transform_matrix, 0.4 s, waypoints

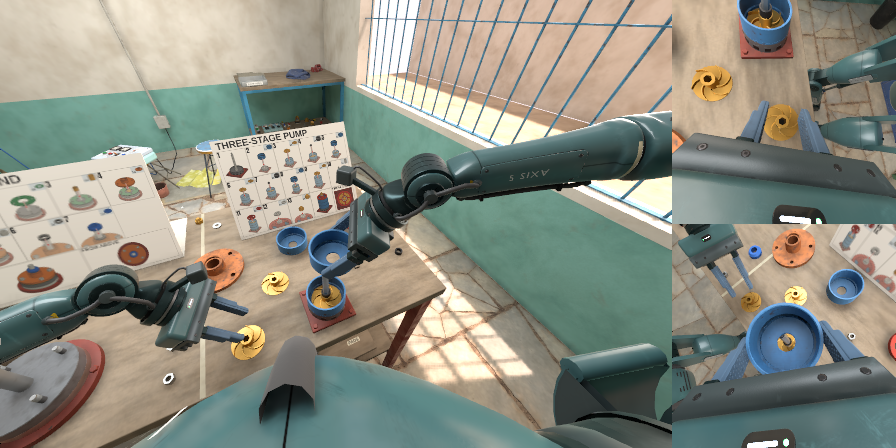R 388 -46 200, 15 61 -77, 97 -23 1, 91. L 327 152 81, -1 -64 -77, -100 2 -1, 42. Base. Camera 111 -12 530, 72 -11 -68, -15 -99 0
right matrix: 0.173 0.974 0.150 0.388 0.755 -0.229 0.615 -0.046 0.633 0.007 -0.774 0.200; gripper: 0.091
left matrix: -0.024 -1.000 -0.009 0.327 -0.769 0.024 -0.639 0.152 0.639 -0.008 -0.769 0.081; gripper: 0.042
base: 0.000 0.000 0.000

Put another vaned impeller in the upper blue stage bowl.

right matrix: 0.169 0.974 0.150 0.383 0.753 -0.226 0.618 -0.029 0.636 0.008 -0.772 0.198; gripper: 0.082
left matrix: -0.039 -0.999 -0.028 0.321 -0.767 0.048 -0.640 0.170 0.640 -0.004 -0.768 0.079
